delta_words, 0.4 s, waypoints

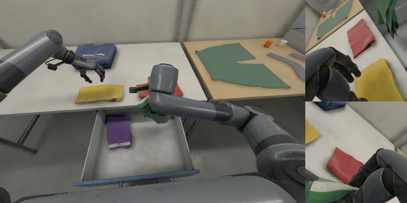R 2 397 349, -1 100 4, -9 -4 100, 5, tips 16 31 124, 24 52 125, 6 53 125, -13 47 120. L -310 418 477, 3 100 0, -96 3 -27, 42, tips 17 -18 124, 26 -76 125, 6 -76 125, -15 -76 121. Base. Head -5 52. Camera 1364, 0 79 61, 100 0 0

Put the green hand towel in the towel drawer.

R right 24 down 129 near 7 tipaway 27 tipleft 2 close 5t507548476i498472486m500486493r500497499 L right 0 open 1t500500500i500500500r500499500 B500500500
